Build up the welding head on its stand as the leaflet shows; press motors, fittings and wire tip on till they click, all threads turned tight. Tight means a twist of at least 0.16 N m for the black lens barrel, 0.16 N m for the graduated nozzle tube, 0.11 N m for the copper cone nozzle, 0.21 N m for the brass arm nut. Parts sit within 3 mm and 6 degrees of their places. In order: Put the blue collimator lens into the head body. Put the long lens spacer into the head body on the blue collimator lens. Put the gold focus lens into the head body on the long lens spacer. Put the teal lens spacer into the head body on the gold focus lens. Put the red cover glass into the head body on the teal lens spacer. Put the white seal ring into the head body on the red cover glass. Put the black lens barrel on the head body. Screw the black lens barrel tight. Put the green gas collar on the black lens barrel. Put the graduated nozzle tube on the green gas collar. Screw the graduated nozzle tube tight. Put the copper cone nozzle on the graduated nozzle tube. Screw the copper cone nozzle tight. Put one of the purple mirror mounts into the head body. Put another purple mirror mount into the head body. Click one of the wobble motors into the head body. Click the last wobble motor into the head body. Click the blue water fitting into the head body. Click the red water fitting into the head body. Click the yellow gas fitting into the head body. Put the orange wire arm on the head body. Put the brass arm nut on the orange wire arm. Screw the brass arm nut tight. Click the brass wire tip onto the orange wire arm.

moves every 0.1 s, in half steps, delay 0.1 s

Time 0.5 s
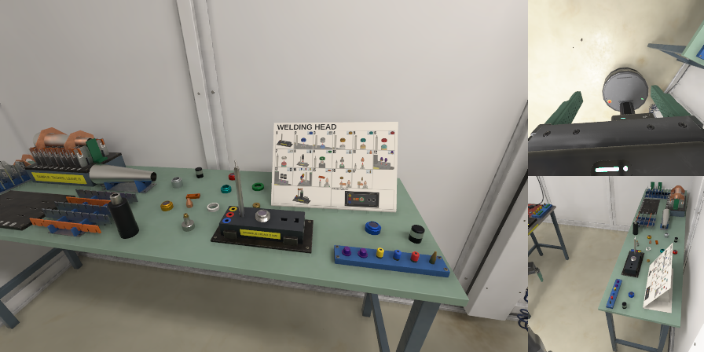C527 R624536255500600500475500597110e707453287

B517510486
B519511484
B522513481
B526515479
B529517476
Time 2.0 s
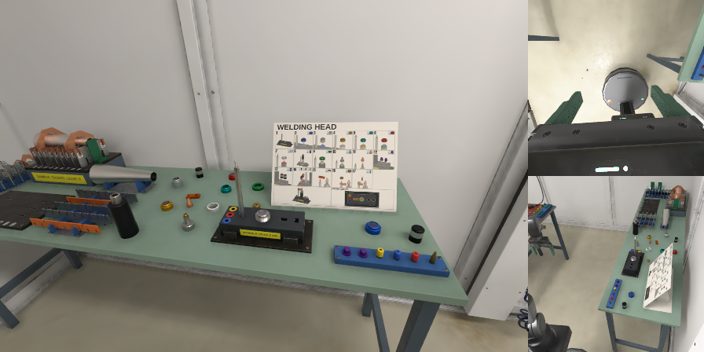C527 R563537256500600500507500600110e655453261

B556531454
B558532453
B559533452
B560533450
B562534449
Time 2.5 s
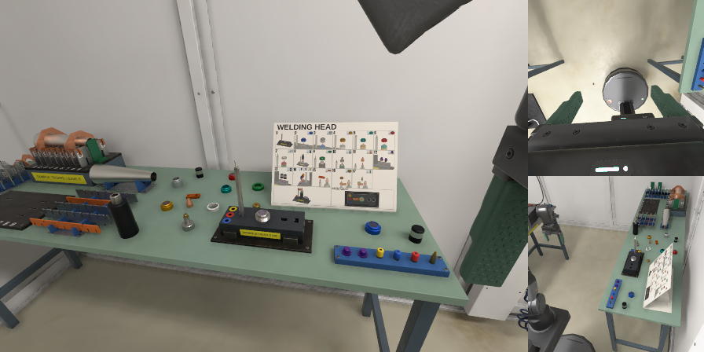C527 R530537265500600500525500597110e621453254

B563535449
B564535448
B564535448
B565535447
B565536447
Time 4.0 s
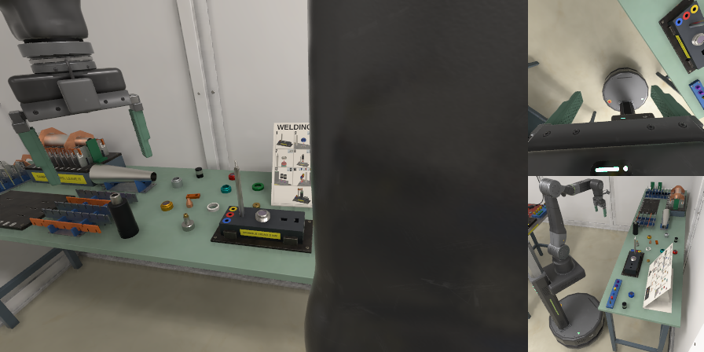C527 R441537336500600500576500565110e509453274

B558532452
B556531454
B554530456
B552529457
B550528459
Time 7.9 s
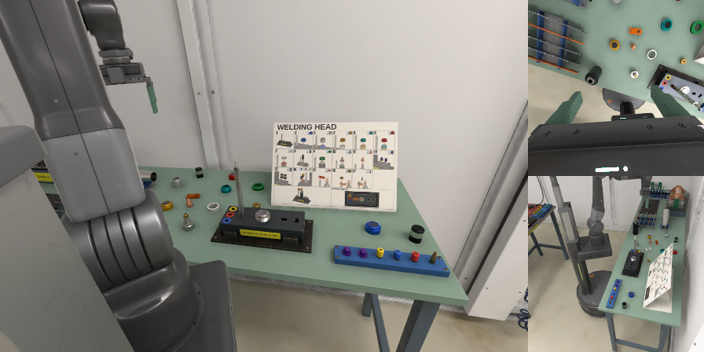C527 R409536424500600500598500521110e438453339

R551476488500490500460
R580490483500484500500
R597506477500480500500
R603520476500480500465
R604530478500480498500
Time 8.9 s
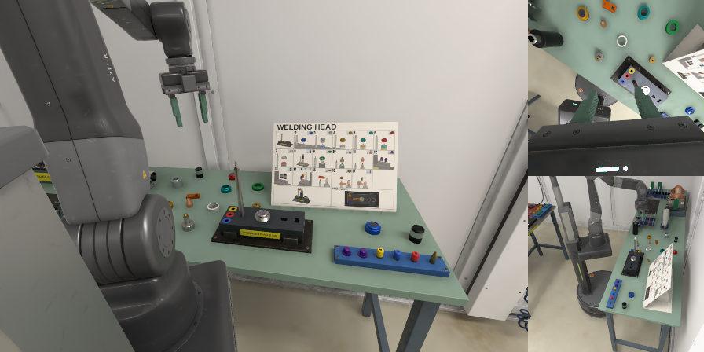C527 R456544413500600500585500552058e448450327

R600542481500480498500
R600542481500480498500
R601544483500480498500
R599548485500482498500
R597552488500482498500
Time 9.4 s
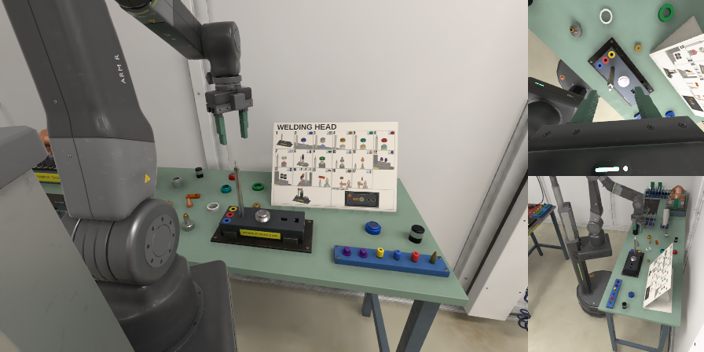C527 R486557406499600500573501569058e453451335

R595552488502482500500
R596552490502484500500
R596554490500484498500
R596554490499482496500
R596554490500482498500
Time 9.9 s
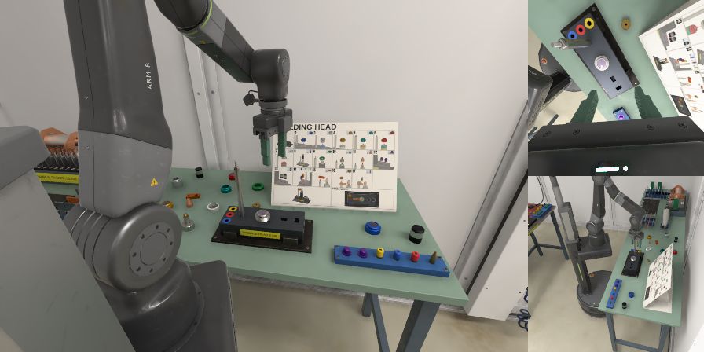C527 R510571403499600500562501579058e462454346

R596554490500482498500
R595554488502482498500
R593554488502484498500
R593554488500484498500
R596554490500482498500
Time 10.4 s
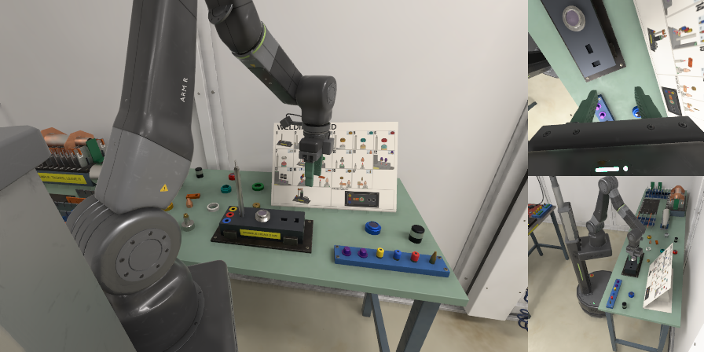C527 R536586399499600500548500588058e480462358

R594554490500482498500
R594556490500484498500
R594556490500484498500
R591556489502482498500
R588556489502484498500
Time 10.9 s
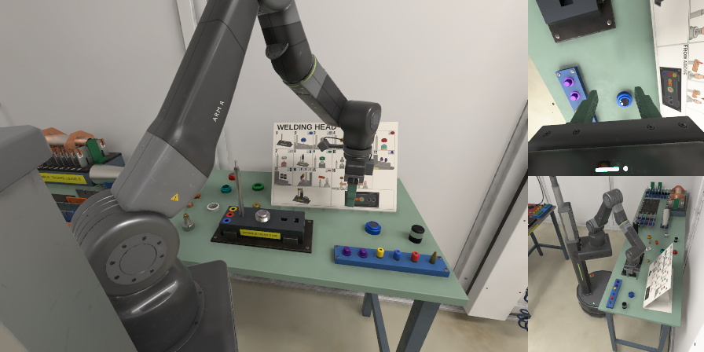C527 R563601396499600500533500595058e502476366

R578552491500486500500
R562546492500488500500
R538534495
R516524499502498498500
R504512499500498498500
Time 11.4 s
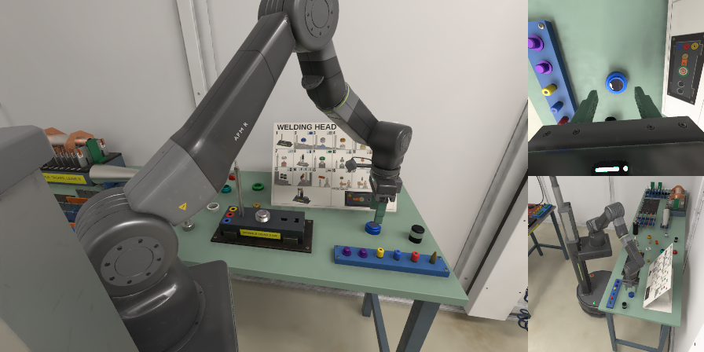C527 R580614394499600500523500597058e517490368

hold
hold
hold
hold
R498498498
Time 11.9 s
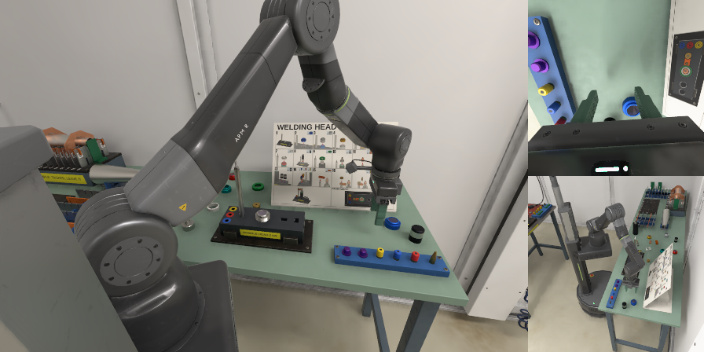C527 R580615394500600500522500598058e518491369

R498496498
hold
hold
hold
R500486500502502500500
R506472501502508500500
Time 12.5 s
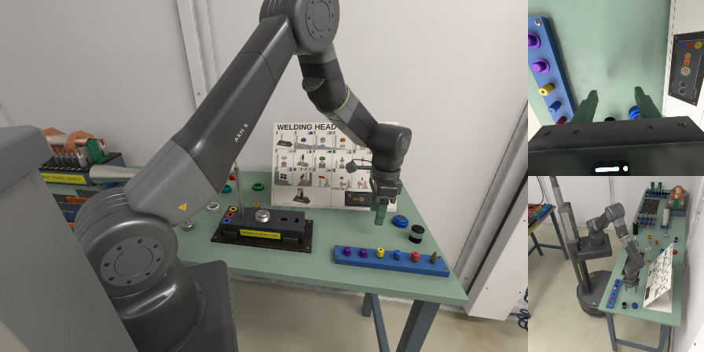C527 R580614394500600500522500598058e518491369

R523462506500526500500
R541458513500542500500
R552470515500552500500
R554486516500556500500
R556504516500558500500
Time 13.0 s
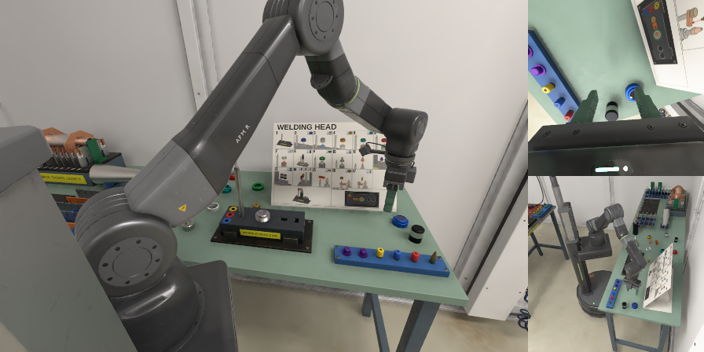C527 R590606396500600500554500584058e519491368

R556518516500556500500
R545532512500546500500
R530538509500532500500
R515532505500518498500
R504522501
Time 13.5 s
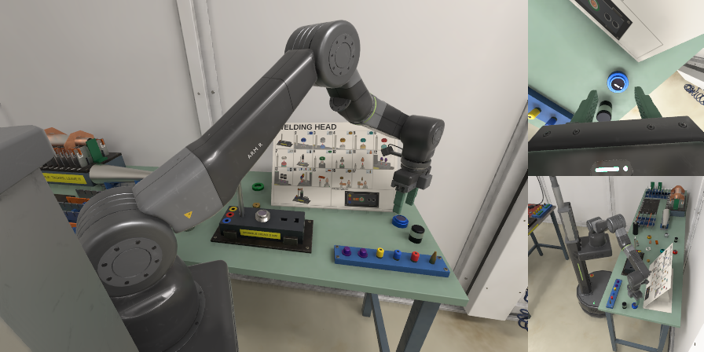C527 R602613400499600500584501554058e528505370

R498510500
hold
hold
R500512500
R500528500
R500540498
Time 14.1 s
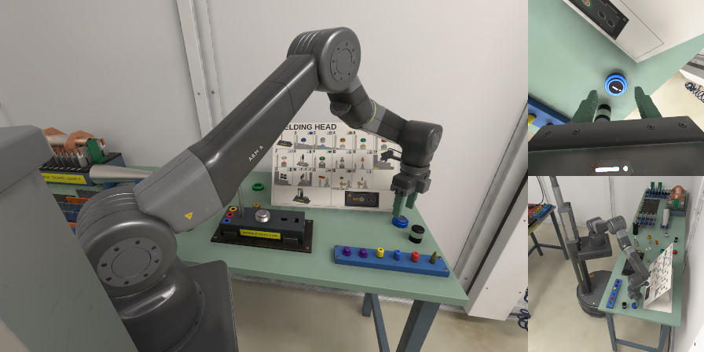C527 R603616400500600500584500554058e529508372

R498542498
R498532498
R498520498
R498508500
hold
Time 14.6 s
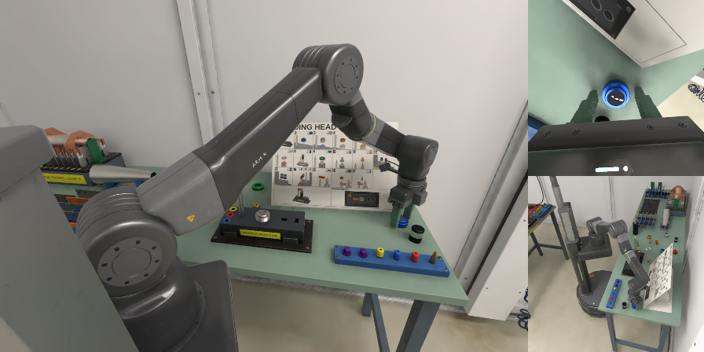C527 R603626400500600500584500554058e532513373

hold
R500498498500500500476
hold
hold
hold
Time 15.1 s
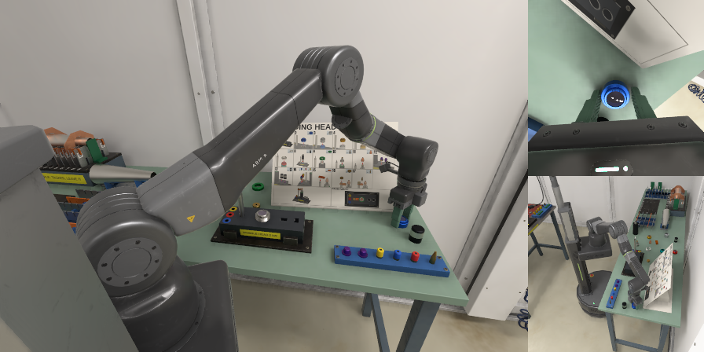C527 R603626400500600500584500554042e532514373

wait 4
R498484498
R492468500
R469456498500494500500
R442452497500488500500
R420454497500484500500
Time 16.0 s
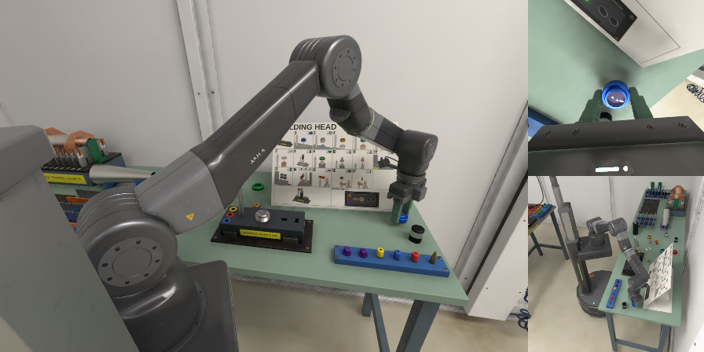C527 R600621400500600500583500555042e529508372

R404460496500482502500
R397466495500480502500
R397470495500480500500
R397470495500478500500
R397470495500478500500
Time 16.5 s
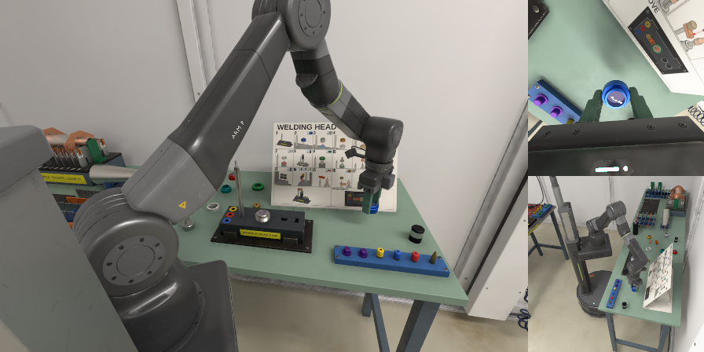C527 R575610400500600501572499569042e513488371

R397472495498480502500
R395472496498480502500
R397472495500478500500
R397472493500476500500
R395478494500476502500
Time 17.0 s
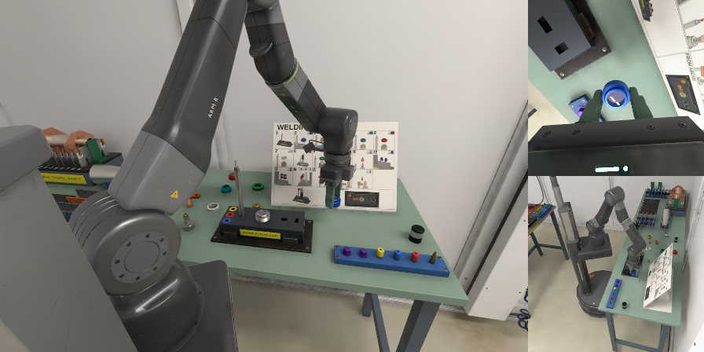C527 R546603400501600500557500582042e495473368

R395484494500478502500
R395488494500478500500
R393492496500476500500
R393498494500476502500
R399504493500478502500
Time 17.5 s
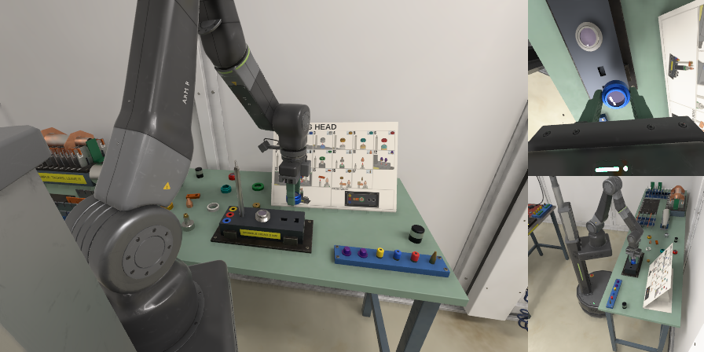C527 R517599399501600500537500593042e477464364

R415518494500482502500
R436530498500486500500
R465530499
R487522498
R498512498500500502500
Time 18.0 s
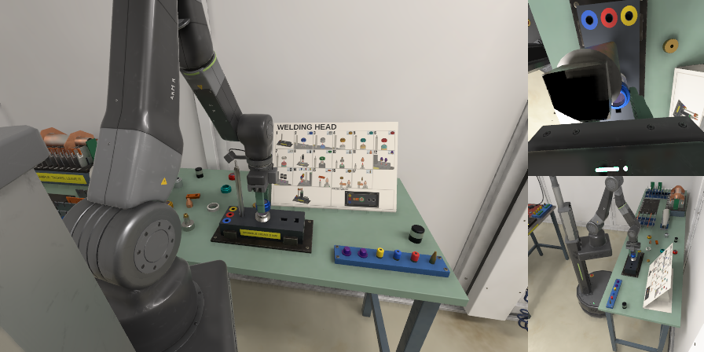C527 R497605398500600500522500597042e468464369

hold
hold
hold
R498504500
R498508500
R498510498
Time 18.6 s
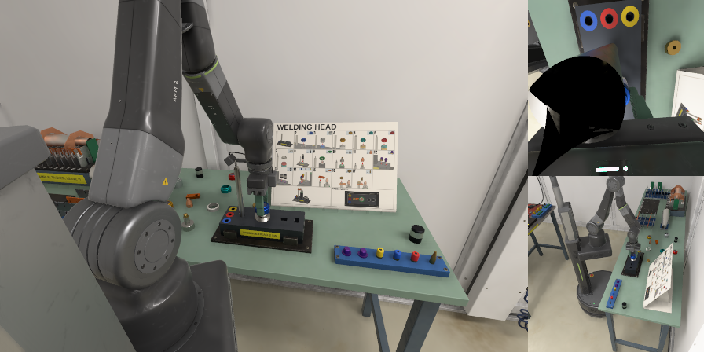C527 R497606399500600500522500597042e469465370

R498510498
R498510498
R500508498
R500504498
hold
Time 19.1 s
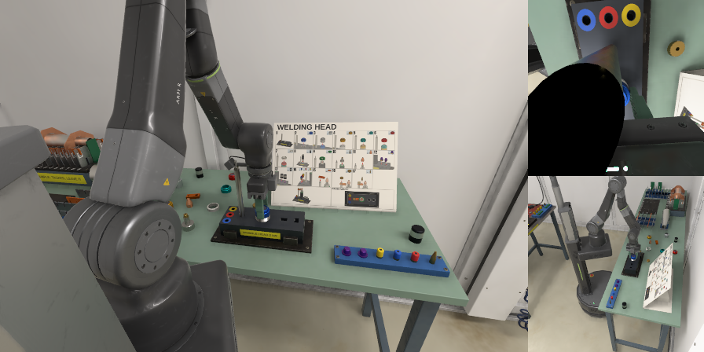C527 R497609399500600500522500598042e470466372

hold
R500502498500500500511
hold
hold
hold
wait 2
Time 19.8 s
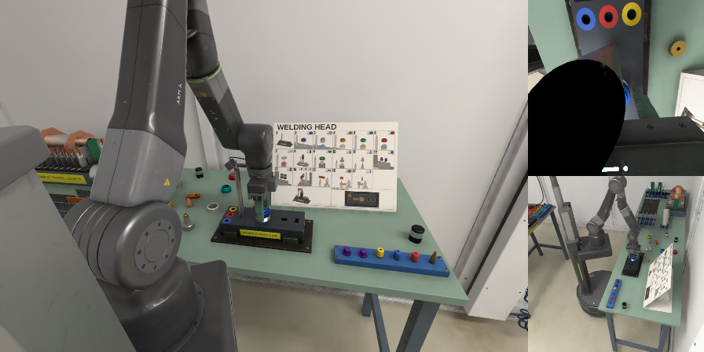C527 R497610399500600500522500597053e470466373

R498490498
R498476498
R498458498
R498442500
R494424499500500500505
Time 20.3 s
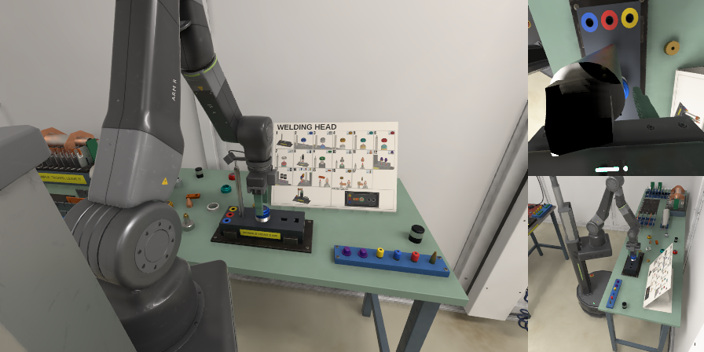C527 R497603399500600500522500597053e468464368

R484406501
R470406504
R456422506
R441448511
R425474514
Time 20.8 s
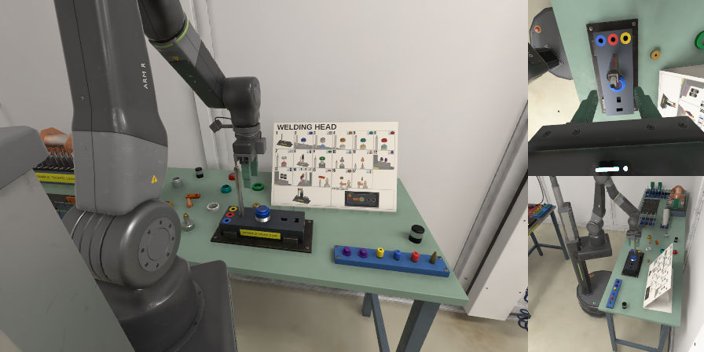C527 R489581400500600500522500597058e458454348

R412496519
R403512527500498500500
R401520537
R405522547
R411522558
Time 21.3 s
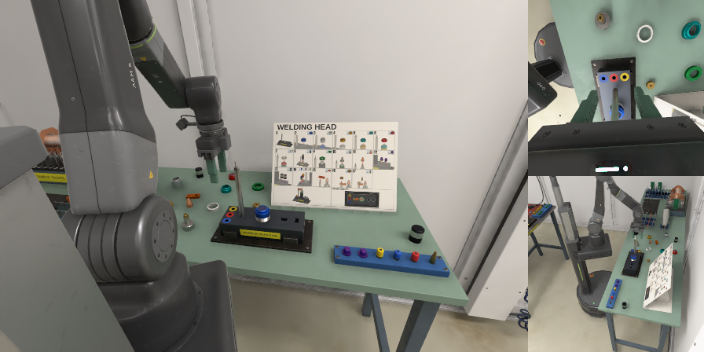C527 R464582409501600500521500598058e450454347

R417524565
R424524572500498502500
R430524579
R432522582
R434522582502498502500
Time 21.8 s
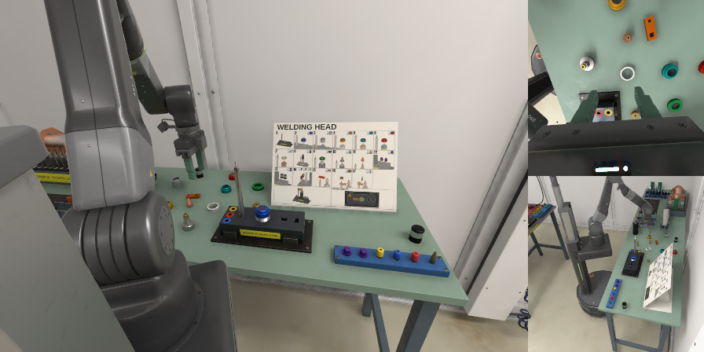C527 R443588429501600500521500598058e440460364

R434520582
R434520582
R434520580500498500500
R431520578
R431522578
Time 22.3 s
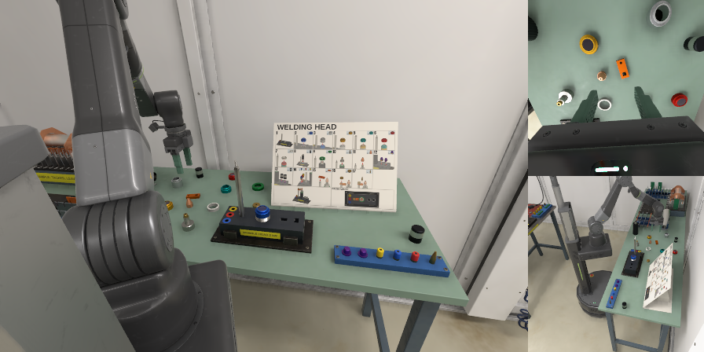C527 R425594452501600500519500598058e430472382

R433526578502502502500
R437530577502504502500
R439534577
R448538567500502502500
R461542550500502502500
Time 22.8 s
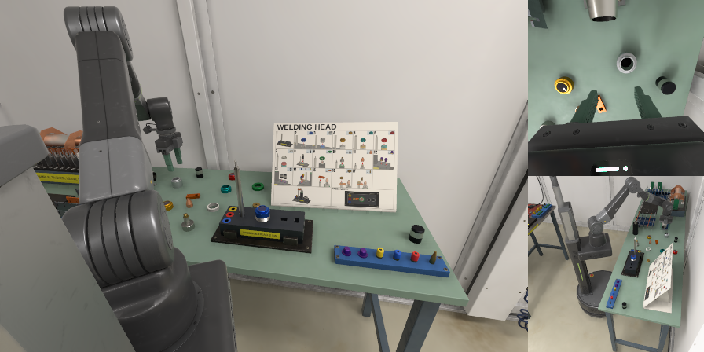C527 R408602474500600500521500598058e420489397

R475538531502502500500
R490528512502502500500
R498516502
hold
hold
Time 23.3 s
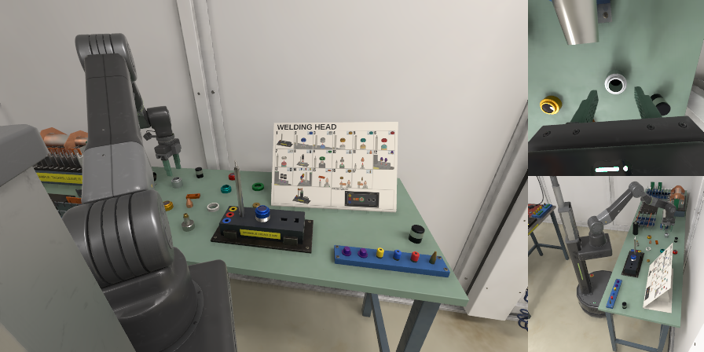C527 R403611480500600500522500598058e416500404

hold
hold
hold
R504498497
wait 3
R500510498
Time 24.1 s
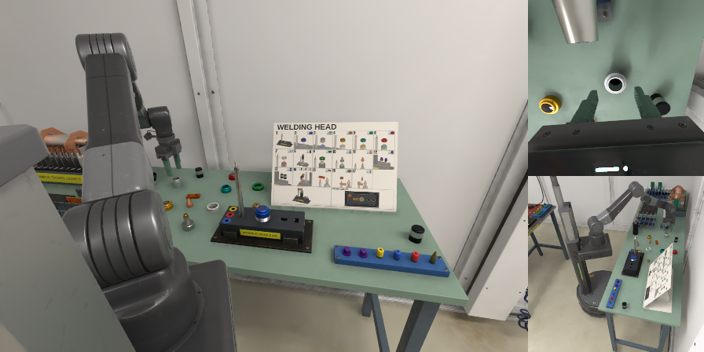C527 R403610480500600500522500598058e416500404

R500522498
R500534498
R500540498
R500542498
R500536500
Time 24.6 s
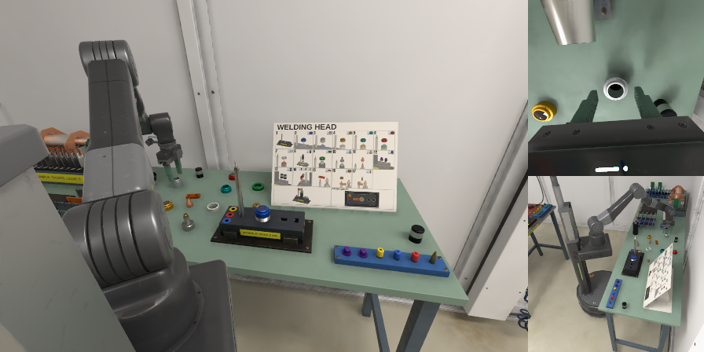C527 R403618480500600500522500598058e415504406

R500524500
R502514498
hold
R502500498
R500498500500500500476
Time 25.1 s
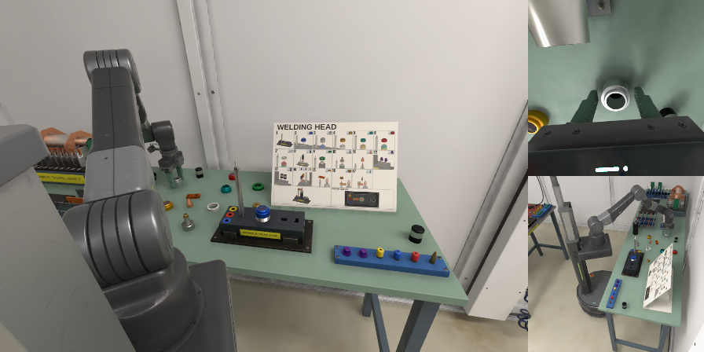C527 R403624480500600500522500598058e414508408

hold
hold
hold
hold
hold
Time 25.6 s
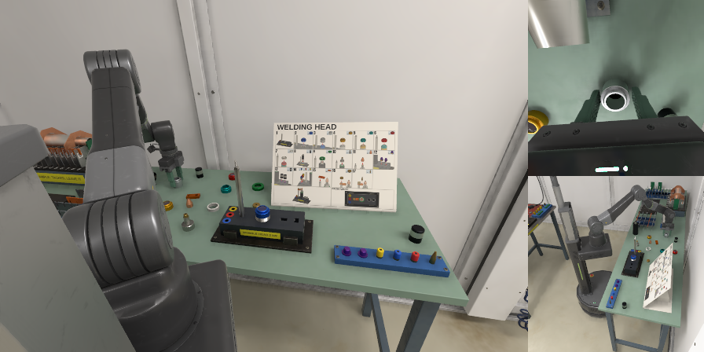C527 R403624481500600500522500598043e414508408

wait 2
R502486498
R507472495
R528464485500498500500
R549462470
R570460460500496500500
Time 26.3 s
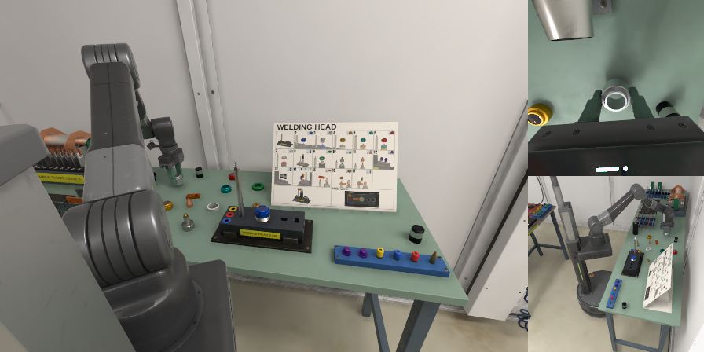C527 R405620479500600500521500598043e416504406

R583460454500494500500
R588462451500496500500
R588464449500496500500
R586466449500496500500
R586466449498496498500
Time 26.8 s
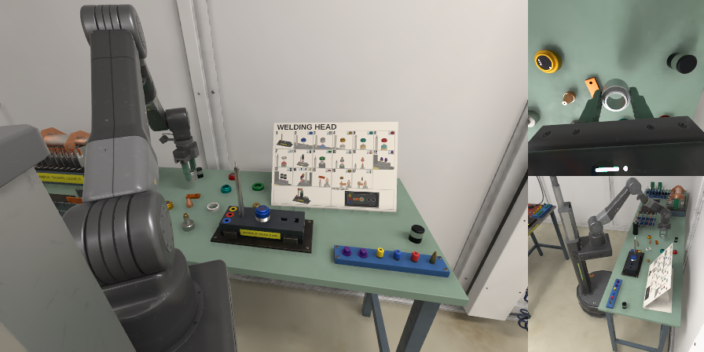C527 R427609466500600501518499598043e428487398

R588466451498494498500
R588464451500494500500
R586466451500496500500
R584468449500496498500
R584470449
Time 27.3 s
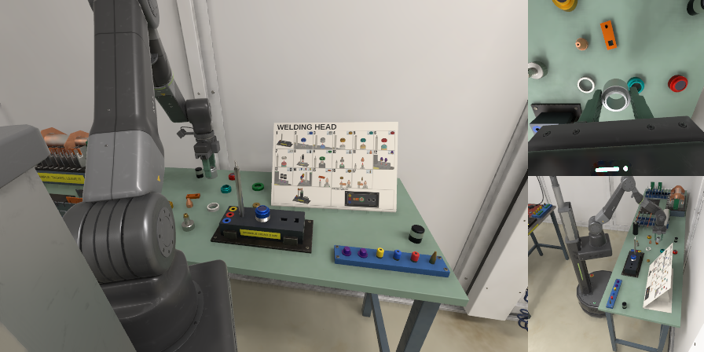C527 R451600452499600500513500599043e442475388

R586470447500498500500
R585472445500498500500
R585472443500498498500
R584474441498498498500
R584474441498498500500
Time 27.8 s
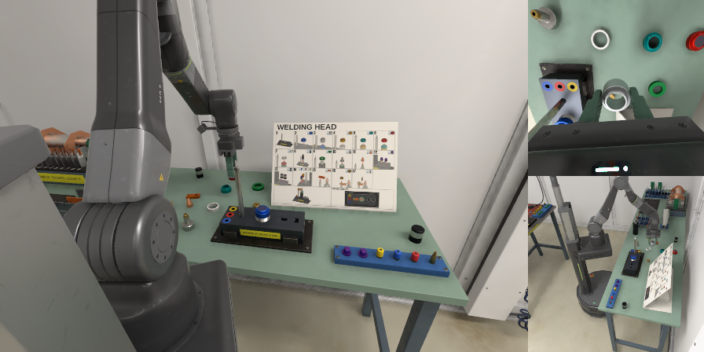C527 R474593437500600501511499599043e454467376

R582476438
R577478432
R565484423500504498500
R551492415500508498500
R524510410500512498500
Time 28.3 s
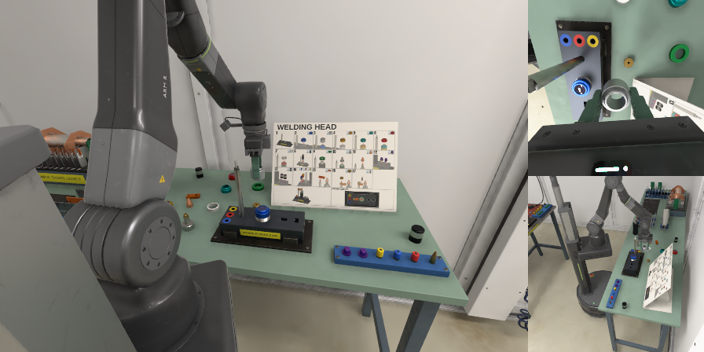C527 R496587418499600500511500599043e463461364

R498528413500514498500
R490544435500512498500
R492552461500508500500
R495544483
R497528494500502500500
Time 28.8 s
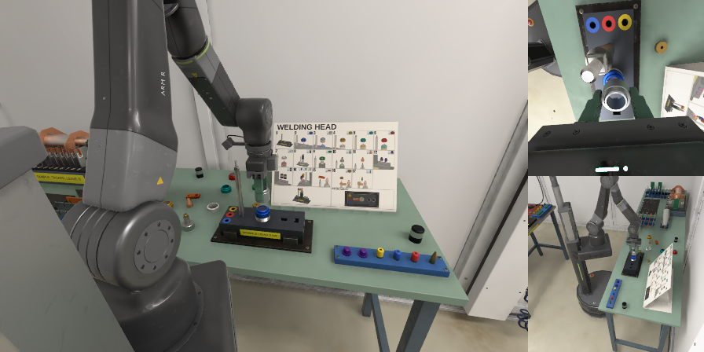C527 R497596399500600500521500598043e465460360

R498514498
hold
hold
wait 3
R498498498
R496498499
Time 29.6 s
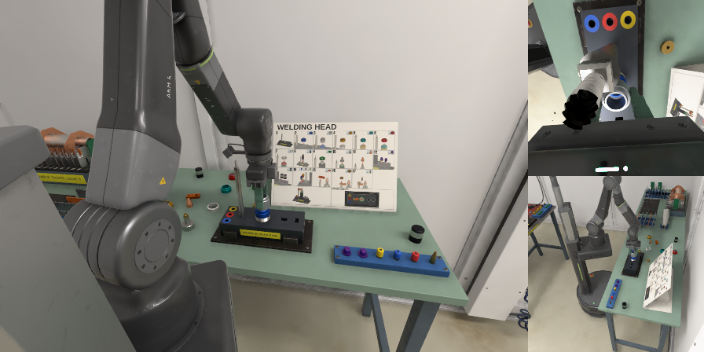C527 R497600399500600500522500598043e466461364

hold
hold
hold
R500504498
R500508498
R500510498
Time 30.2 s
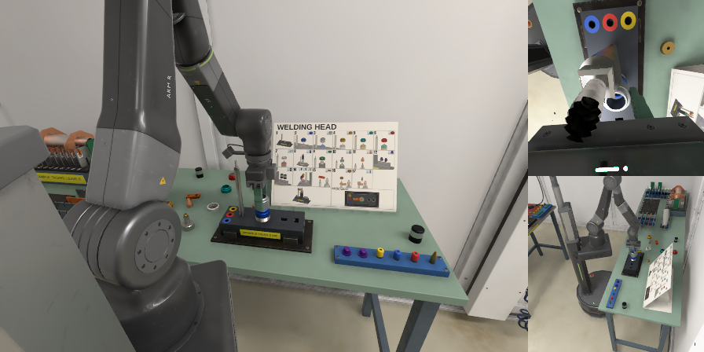C527 R497601399500600500522500598043e466461364

R498510498
R498510498
R500508498
hold
hold
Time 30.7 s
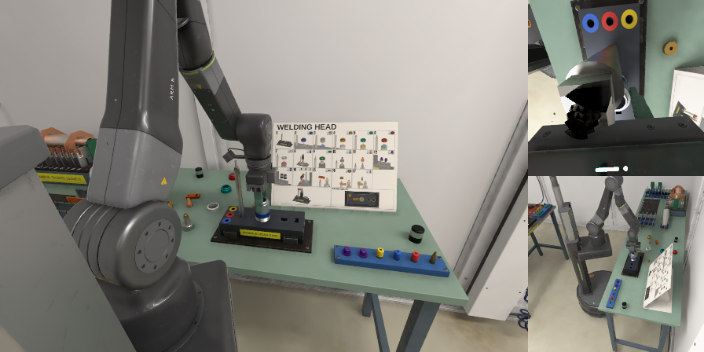C527 R497603399500600500522500598043e467463367

R498502498500500500510
hold
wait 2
R500498498
R500482498
R500466498
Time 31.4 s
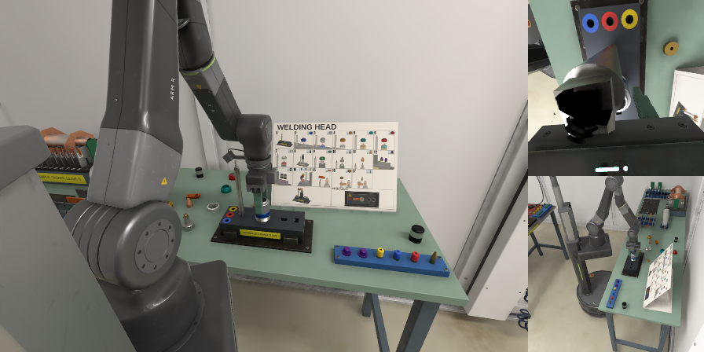C527 R497604399500600500522500598053e467463367

R498450498
R496440499500500500505
R484430501
R469428506
R447444510500502500500
